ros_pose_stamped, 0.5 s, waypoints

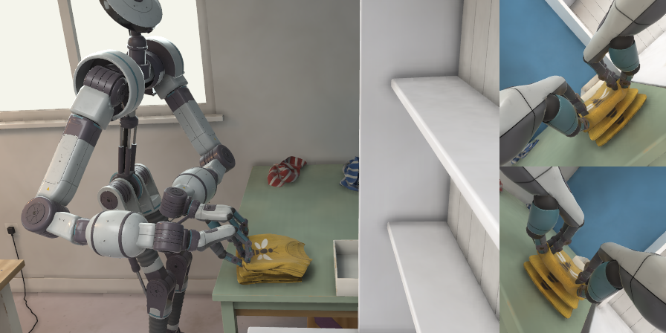R 536 -438 864, 53 18 -83, 64 55 53, 0, tips 20 45 154, 31 63 155, 6 66 155. L 492 -319 866, 52 17 -83, -85 2 -53, 0, tips 22 -46 153, 30 -67 155, 6 -67 155. Base. Camera 970 -1756 1685, -26 90 -35, 96 26 -7
right_pose: {position: {x: 0.5356, y: -0.4381, z: 0.8642}, orientation: {x: 0.425, y: 0.857, z: 0.208, w: 0.205}}
right_gripper: {position: 0.0000}
right_thumb: {thumb_x: 0.0196, thumb_y: 0.0451, thumb_z: 0.1537}
right_index: {index_x: 0.0315, index_y: 0.0632, index_z: 0.1552}
right_middle: {middle_x: 0.0060, middle_y: 0.0659, middle_z: 0.1548}
left_pose: {position: {x: 0.4918, y: -0.3188, z: 0.8664}, orientation: {x: -0.685, y: 0.669, z: -0.133, w: 0.256}}
left_gripper: {position: 0.0000}
left_thumb: {thumb_x: 0.0222, thumb_y: -0.0464, thumb_z: 0.1534}
left_index: {index_x: 0.0303, index_y: -0.0671, index_z: 0.1548}
left_middle: {middle_x: 0.0057, middle_y: -0.0665, middle_z: 0.1546}
base: {forward: 0.0000, left: 0.0000, turn_left: 0.000}

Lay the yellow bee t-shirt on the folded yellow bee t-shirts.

right_pose: {position: {x: 0.5272, y: -0.4418, z: 0.8564}, orientation: {x: 0.424, y: 0.856, z: 0.210, w: 0.210}}
right_thumb: {thumb_x: 0.0248, thumb_y: 0.0791, thumb_z: 0.1395}
right_index: {index_x: 0.0281, index_y: 0.0409, index_z: 0.1449}
right_middle: {middle_x: 0.0066, middle_y: 0.0553, middle_z: 0.1493}
left_pose: {position: {x: 0.4833, y: -0.3215, z: 0.8584}, orientation: {x: -0.683, y: 0.667, z: -0.136, w: 0.265}}
left_thumb: {thumb_x: 0.0253, thumb_y: -0.0781, thumb_z: 0.1398}
left_index: {index_x: 0.0289, index_y: -0.0472, index_z: 0.1458}
left_middle: {middle_x: 0.0064, middle_y: -0.0560, middle_z: 0.1490}
